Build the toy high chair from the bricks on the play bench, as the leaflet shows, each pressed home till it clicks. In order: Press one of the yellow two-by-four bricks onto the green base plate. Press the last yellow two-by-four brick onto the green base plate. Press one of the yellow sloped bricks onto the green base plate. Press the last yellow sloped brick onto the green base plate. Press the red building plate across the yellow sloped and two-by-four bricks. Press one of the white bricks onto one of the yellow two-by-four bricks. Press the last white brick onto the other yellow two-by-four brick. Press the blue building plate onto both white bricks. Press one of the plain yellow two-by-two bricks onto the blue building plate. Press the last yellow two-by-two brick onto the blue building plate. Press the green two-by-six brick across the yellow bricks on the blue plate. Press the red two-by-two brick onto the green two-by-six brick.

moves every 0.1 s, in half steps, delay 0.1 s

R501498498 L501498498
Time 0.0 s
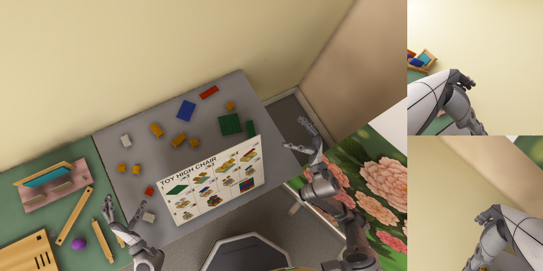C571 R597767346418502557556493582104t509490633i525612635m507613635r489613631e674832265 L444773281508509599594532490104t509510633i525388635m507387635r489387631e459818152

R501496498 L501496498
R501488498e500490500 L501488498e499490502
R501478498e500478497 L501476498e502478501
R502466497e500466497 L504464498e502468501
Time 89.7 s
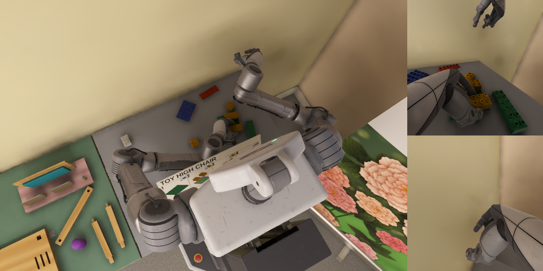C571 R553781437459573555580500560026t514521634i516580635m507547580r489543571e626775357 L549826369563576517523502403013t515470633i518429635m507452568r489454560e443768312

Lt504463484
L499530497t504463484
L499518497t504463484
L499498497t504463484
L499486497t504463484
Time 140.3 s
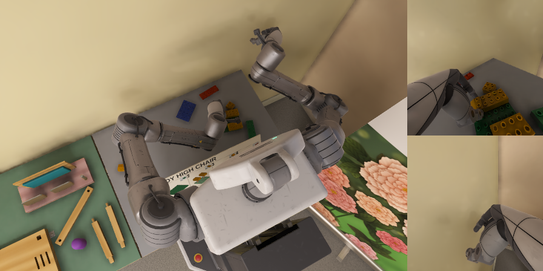C571 R567756444459573555580501560026t514521634i516580635m507547580r489543571e633764366 L535824387530595511527503404015t515472634i517431635m507452568r489454561e448745335

L498500495t504461484
Lt504461484
L500498496t504461484
L502500496t504461484
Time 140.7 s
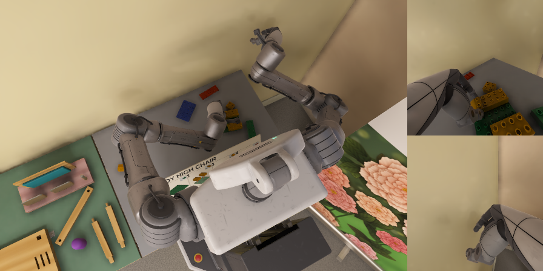C571 R567756444459573555580501560026t514521634i516580635m507547580r489543571e633764366 L535824386530595511527503404015t515472634i517431635m507452568r489454561e447745334

L503502499t504461484
L500504500t504461484
L498508499t504461484e504500502
L498514499t504461484e504504500
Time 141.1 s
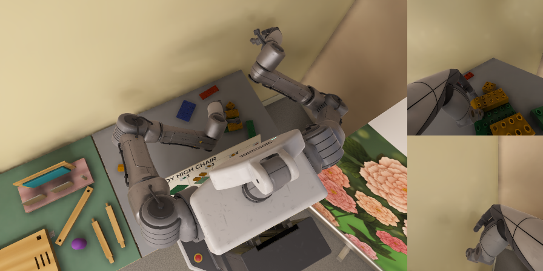C571 R567756444459573555580501560026t514521634i516580635m507547580r489543571e633764366 L535824386530595511527503404015t515472634i517431635m507452568r489454561e448745334

L498516499t504461484e506510496
L499518497t504462484e506512496
L499520497t504462484e506512496
Lt504462485e506510496
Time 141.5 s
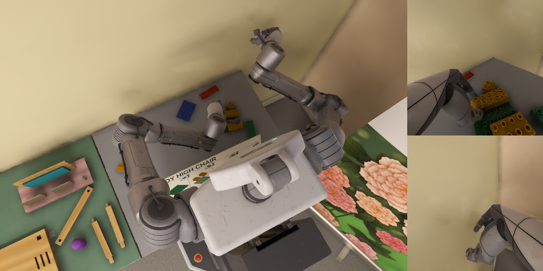C571 R567755444459573555580500560026t514521634i516580635m507547580r489543571e633764366 L535825386530595511527503404014t515472633i517431635m507452568r489454561e448745334

Lt504462485
Lt504462485
L499518497t503471490i504529488
R498498499 L499512497t501490498i501511497
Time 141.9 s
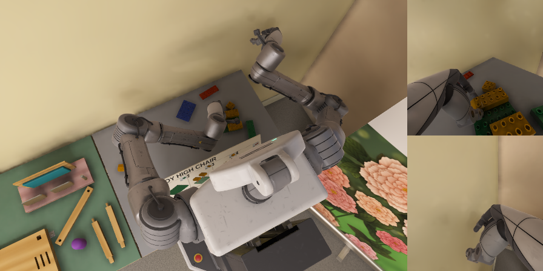C571 R567756444459573555580500560026t514521634i516580635m507547580r489543571e633764366 L535825386530595511527503404014t515471633i518431635m507452568r489454561e448745335

L499506497t500501500i499500500
L501502498i499500500
L499498497t500501500i499500500
Li500499500
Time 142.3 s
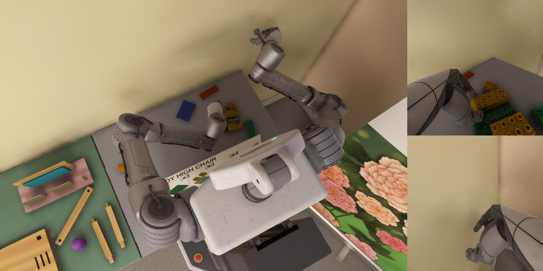C571 R567756444459573555580501560026t514521634i516580635m507547580r489543571e633765366 L535825386530595511527502404017t515474633i518429635m507452568r489454561e448745335

L499498497t500502500i500498500
Lt499505500i500493500m500501504r500501503
Lt499507501i500492500m500501506r500502506
Lt499504501i499494500m500500506r500503507
Lt500501500m500500507r500501506
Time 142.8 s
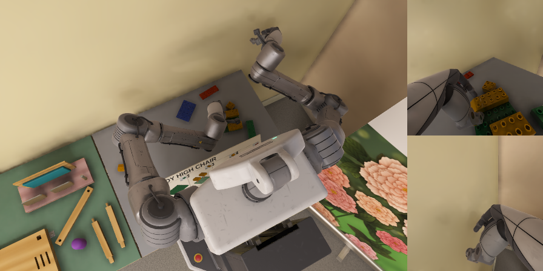C571 R567756444459573555580501560026t514521634i516580635m507547580r489543571e633764366 L535825386530595511527503404025t514479634i517422636m507453572r489455564e448745334

R496498494t500499500i500501500 L499494497t500499500m500500506r500501504
R480498481500498500500 L493476496r500500503
R461500467500494500500 L479456492501498498500m500500502e475470505
R439508452500486500500 L454444481502498496500e446460495
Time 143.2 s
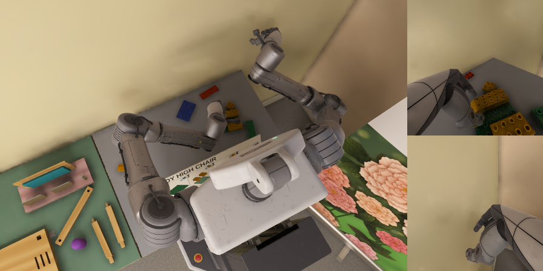C571 R565756443459573554580501560027t514521634i516581635m507547580r489543571e632765366 L535823386530595511527503404027t514480634i516420635m507453579r489457570e447744335

R427518441499476497500e481514497 L431442472503498495500e423458479
R421524435499468497500e486516493 L413446468501498494500e408460465
R421526435498466499500e489514490 L407450467501498494500e403460452
R422528436498462499500e492514489 L405454466502496492500e404460441
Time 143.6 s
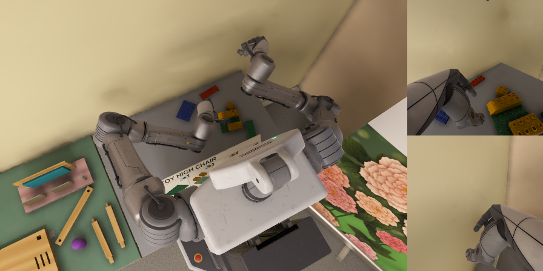C571 R551759432452574547570500571028t514520634i516581635m507547580r489543571e628768366 L522812382532594513529503404027t514479634i516420635m507453580r489456571e432736331

R423528439498462499500e494510490 L404456463503496490500e406460433
R427528441496460498500e494508495 L403460462500496491500e409458423
R428526444496460498500e495504497 L402462464500496491500e414456417
R431526445499460497500e496504500 L402462464503496490500e419454408
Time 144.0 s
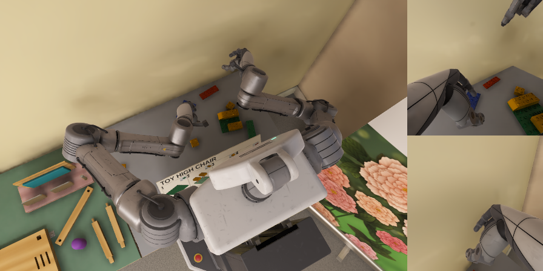C571 R534765419442575532549500587028t514520634i516581635m507547580r489543571e626771364 L502802375538591515532503405027t514479634i516420635m507453580r489456571e412728317

R434524449501462498500e495502502 L403460462503496490500e424452402
R436524450498462499500e494500504 L404460463503496490500e434452395
R437522451498460499500e492496507 L403460465503496490500e442450393
R439522452499460497500e490496511 L403462465504496488500e451448388
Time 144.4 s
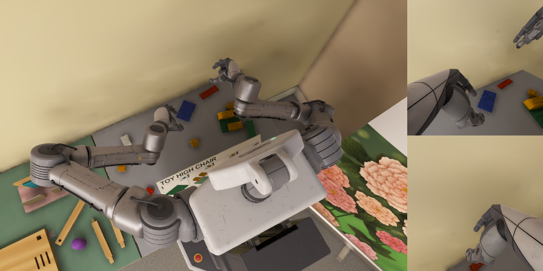C571 R520771407437576515523500597028t514520634i516581635m507547580r489543571e624772364 L482794368543588518535502406027t514479634i516420635m507453580r489456571e397718296

R438522453499460497500e488494514 L403462465504496488500e461448386
R437522455499462497500e485494517 L406462464503496490500e472450387
R440522454498462499500e481494520 L404462463503496490500e480452389
R442522455500462500500e480492521 L405460466503496490500e489454392
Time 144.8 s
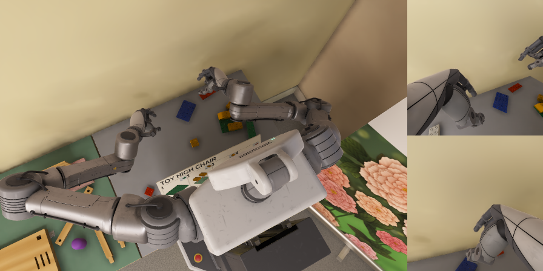C571 R506776397437578497495500600028t514520634i516581635m507547580r489543571e621771366 L462786360549584521538501407027t514479634i516420635m507453580r489456571e388707272

R441522457501460498500 L406460464503496490500e496458397
R441520457501460498500 L406462464503496490500e504464403
R441522457501462498500 L404462463504496491500e509472406
R441522457501462498500 L403460465504496491500
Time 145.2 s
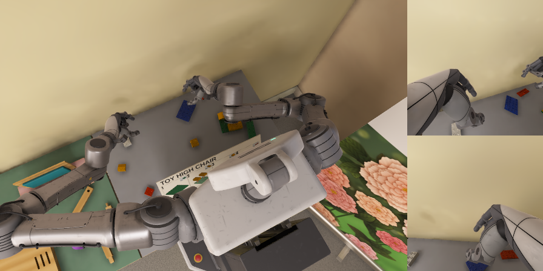C571 R494781387442579480468500595028t514520634i516581635m507547580r489543571e616769371 L442778353555580525540501409027t514479634i516420635m507453580r489456571e387698250

R439520456501462498500 L405460466503496490500
R440520454501462498500 L406462464503496490500
R439522456501462498500 L408462465504496493500
R439522456501462498500 L413462468503498495500
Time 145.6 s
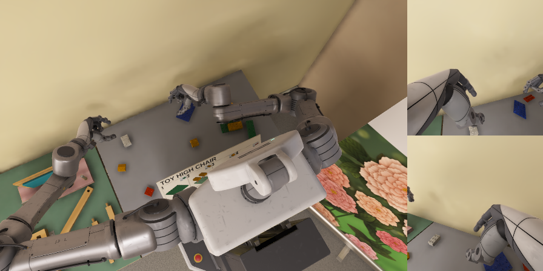C571 R481786376451580466444500583028t514520634i516581635m507547580r489543571e607767376 L421769346559576528543500410027t514479634i516420635m507453580r489456571e390694232

R437522455500462500500e438472534 L420462471503498495500
R437522452500462500500 L437470478
R437522452503462499500 L456480485503498499500
R433522451503462499500 L478488491
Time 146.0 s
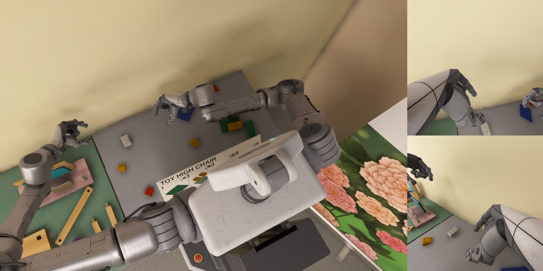C571 R468791366463581455423500564028t514520634i516581635m507547580r489543571e594762383 L404762340561573530544500410027t514479634i516420635m507453580r489456571e393691223

R431522450503462499500
R429522449503462499500
R429524446503462499500
R424526442502462501500
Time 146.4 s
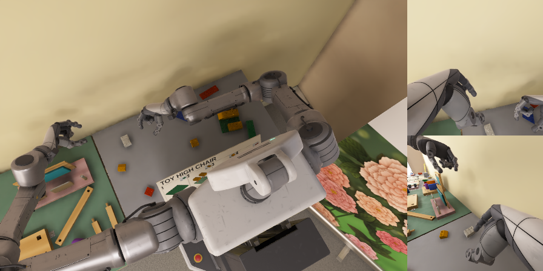C571 R454797355477582448408500540028t514520634i516581635m507547580r489543571e576756387 L401761339561573531545500411027t514479634i516420635m507453580r489456571e394690222

R420528440502464501500
R420530437502464501500e371446485
R420534437504466502500
R425536440504470502500
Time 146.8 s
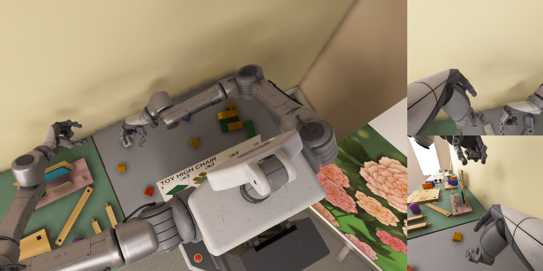C571 R438803342493583444401500514028t514520634i516581635m507547580r489543571e552746386 L401761339561573531545500411027t514479634i516420635m507453580r489456571e394690222

R437538444504474502500
R459534457502484501500
R482528473502494501500
R497520487
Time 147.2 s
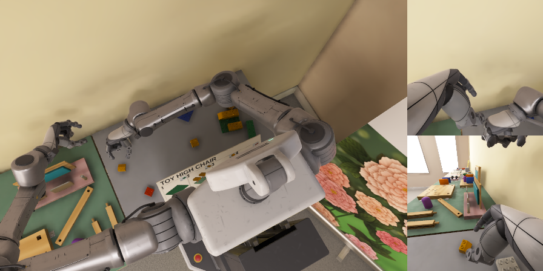C571 R425812331503583445400500495028t514520634i516581635m507547580r489543571e532743375 L401761339561573531545500411027t514479634i516420635m507453580r489456571e394690222

R501512494
R500502496500500500500
R501498498
hold
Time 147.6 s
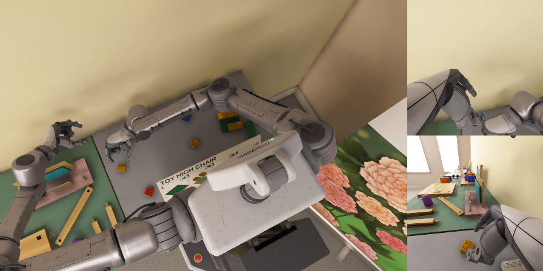C571 R424815329503584445400500494028t514520634i516581635m507547580r489543571e530745372 L401761339561573531545500411027t514479634i516420635m507453580r489456571e394690222

hold
hold
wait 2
R504498500 L505498498
R506498501
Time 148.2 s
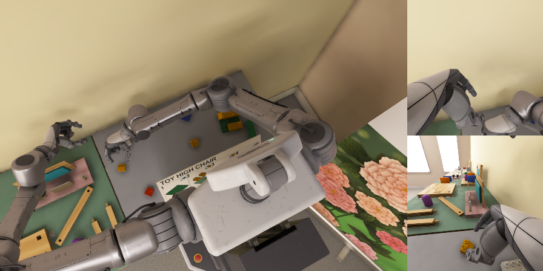C571 R424815329503584445400500494028t514520634i516581635m507547580r489543571e530745372 L401761339561573531545500411027t514479634i516420635m507453580r489456571e394690222

L505498498
hold
hold
R504512491
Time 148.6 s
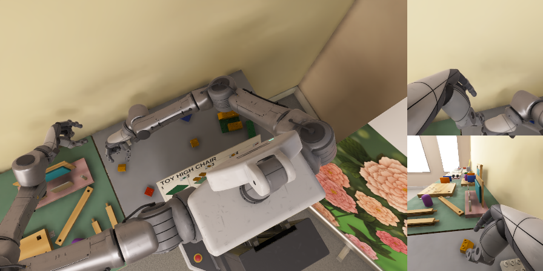C571 R424815329503584445400500494028t514520634i516581635m507547580r489543571e530745372 L401761339561573531545500411027t514479634i516420635m507453580r489456571e394690222

R504526484500498500500
R504534479502496501500
R502536479
R503530481
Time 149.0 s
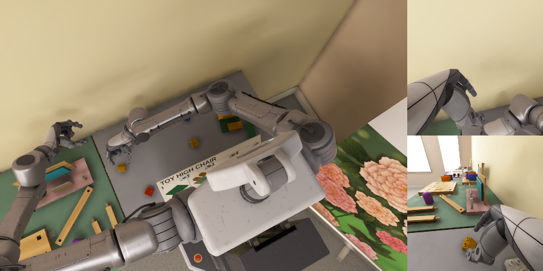C571 R424820327504584446400500493028t514520634i516581635m507547580r489543571e529748369 L401761339561573531545500411027t514479634i516420635m507453580r489456571e394690222

R504522487500500500500
R504512491
R503504495
hold
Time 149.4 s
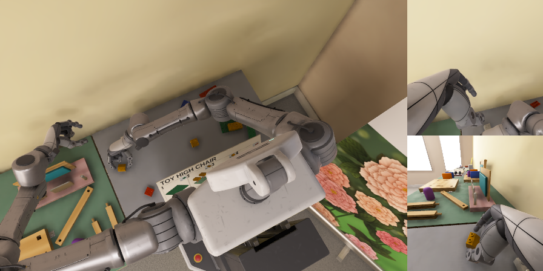C571 R424826324504584446400500492028t514520634i516581635m507547580r489543571e529751365 L401761339561573531545500411027t514479634i516420635m507453580r489456571e394690222

hold
hold
Rt500503500i500497500
Rt501504500i500495500
hold
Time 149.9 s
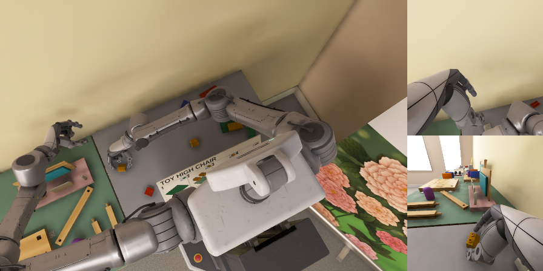C571 R424826324504584446400500492026t514522634i516580635m507547580r489543571e528751365 L401761339561573531545500411027t514479634i516420635m507453580r489456571e394690222

Rt501503500i500495500
Rt501503500i500495500
Ri500495500
Rt501503501i500495500
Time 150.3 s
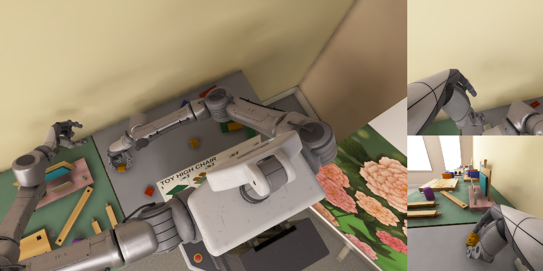C571 R424826324504584446400500492018t515526634i517574635m507547580r489543571e528751365 L401761339561573531545500411027t514479634i516420635m507453580r489456571e394690222

Ri500495500
Rt500505499i500494498
Rt502521494i503480493m500500497r500501498
Rt504535487i506467486r500500497
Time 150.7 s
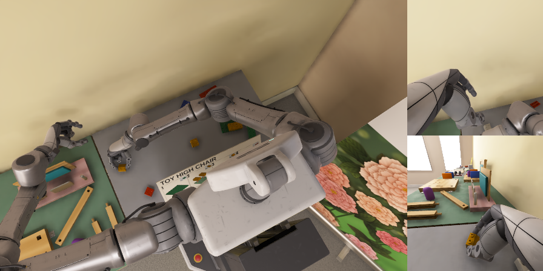C571 R424826324504584446400500492016t515527634i516570635m507547580r489543571e528751365 L401761339561573531545500411027t514479634i516420635m507453580r489456571e394690222

Rt504539484i506464483m500500496r500500497
Rt504539483i507463482m500500497r500500497
Rt504539483m500500497r500500497
Rt504538484i506462482m500500497r500501497
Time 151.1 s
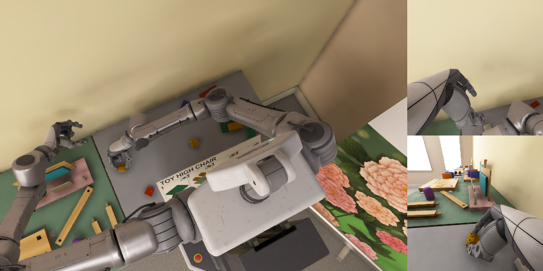C571 R424826324504584446400500492013t515529634i518570635m507547575r489544567e528751365 L401761339561573531545500411027t514479634i516420635m507453580r489456571e394690222

Rt504538484m500500497r500501497
Rt504538484m500500497r500501497
R507486499t504538484m500500497r500501497
R511466501500498500500t504538484m500500497e503478521
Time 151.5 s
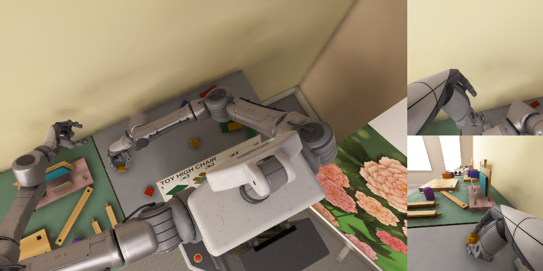C571 R424826324504584446400500492013t515529634i516570635m507547571r489545563e528751365 L401761339561573531545500411027t514479634i516420635m507453580r489456571e394690222

R528452512500490500500t504538484m500501497r500501498
R555452523500478500500t504538484r500501499
R577462534500470500500t504538484m500501499r500501499
R582474537498464499500t504538484
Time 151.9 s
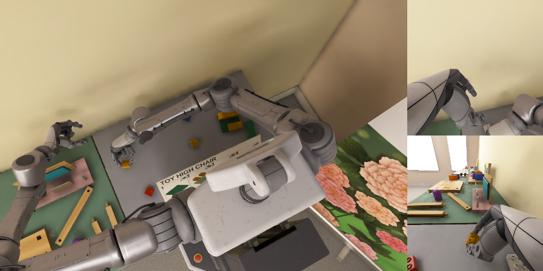C571 R432817327509584447402500482014t515529634i516570635m507548568r489546560e533747373 L401761339561573531545500411027t514479634i516420635m507453580r489456571e394690222

R581486534498462499500t504538484
R578492532498460499500t504538484
R578498532498460499500t504538484e517496515
R580500533499460497500t503538484
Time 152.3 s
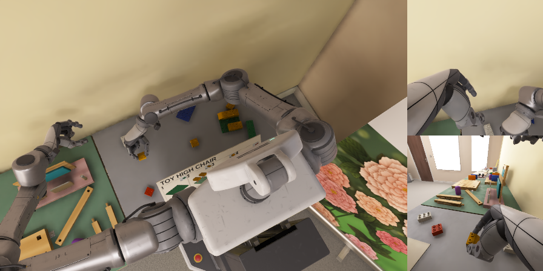C571 R448815335523584451410500457014t515529634i516570635m507548568r489547560e541746380 L401761339561573531545500411027t514479634i516420635m507453580r489456571e394690222

R582508537501462498500t503538484
R581518534498466499500t503538484
R567528527498474499500t503538484
R540534513499486497500t503538484
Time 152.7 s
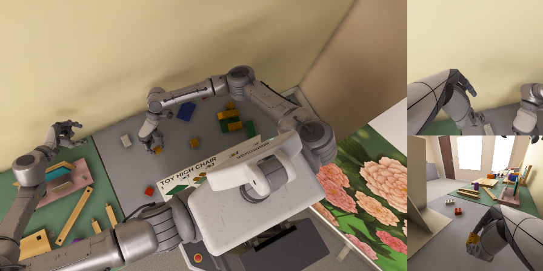C571 R465818342534584458423500436014t515529634i516570635m507548568r489547560e547746384 L401761339561573531545500411027t514479634i516420635m507453580r489456571e394690222

R517534506501494498500t503538484
R504528500t503538484
R504518497t503538484
R503510499t503538484
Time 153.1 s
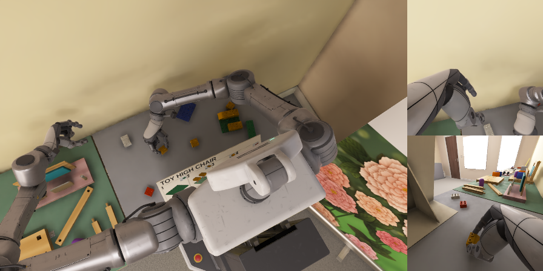C571 R468824344536584460425500433014t515529634i516570635m507548568r489547560e547749382 L401761339561573531545500411027t514479634i516420635m507453580r489456571e394690222

R503506499t503538484
R503504499t503538484
Rt503538484
Rt503538484
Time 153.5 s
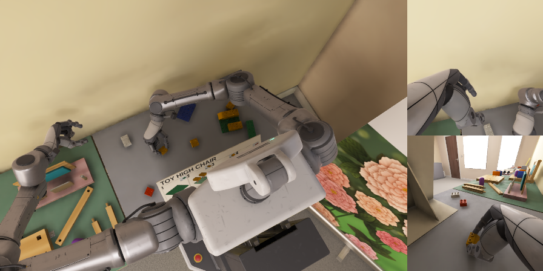C571 R468826344537584460426501433014t515529634i516570635m507548568r489547560e547750381 L401761339561573531545500411027t514479634i516420635m507453580r489456571e394690222

Rt503538484
Rt503538484
Rt503538484
Rt501520494i503479493
Rt500501500i500499500
Rt500499500i500501500
hold
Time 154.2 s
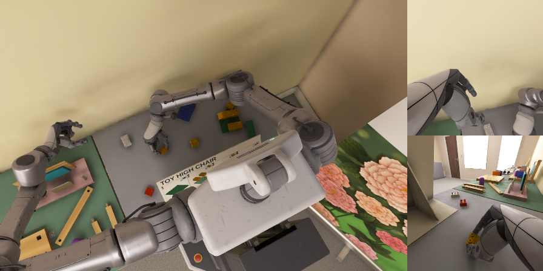C571 R468826344537584460426501433015t515528634i516571635m507548568r489547560e547750381 L401761339561573531545500411027t514479634i516420635m507453580r489456571e394690222

Rt500500499i501500500
Ri501500500
Rt499496500i500504500m500500501r500500501
Rt499492500i500509499m500499506r500498505
